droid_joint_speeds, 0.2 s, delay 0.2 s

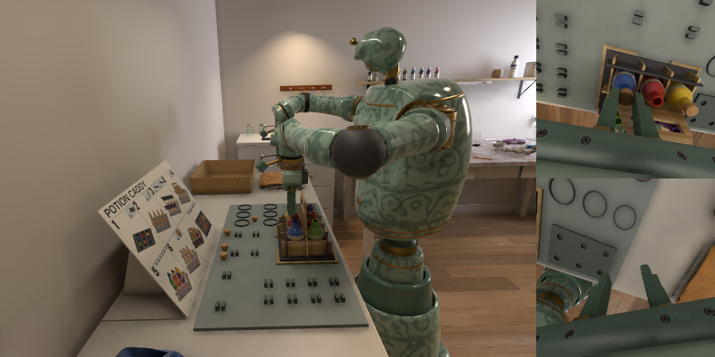R joints 106 53 -98 125 126 -104 70, 398 -211 183, -1 0 -100, 57 -82 -1, 42. L joints 97 47 -92 124 121 -106 110, 402 176 155, 0 0 -100, -1 -100 0, 19. Torso joints 305. Base. Camera 470 970 496, -1 -95 -30, -100 1 -3

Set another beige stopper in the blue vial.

[0.00, 0.00, 0.00, 0.00, 0.00, 0.00, 0.00, 0.62, 0.00, 0.00, 0.00, 0.00, 0.00, 0.00, 0.00, 1.00, 0.000, 0.000, 0.000, 0.00]
